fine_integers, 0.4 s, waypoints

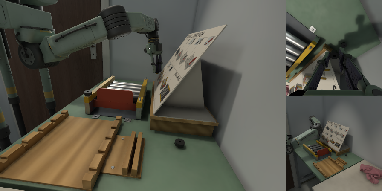R 717 287 120, 22 -18 -96, 68 73 2, 25. Base. Camera 734 -555 268, -10 93 -36, 99 13 7
71722,28712,12041,10512,26622,-1260,2540,0,0,0

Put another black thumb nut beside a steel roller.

66489,23506,12622,5725,28064,-772,1468,-18,-12,0
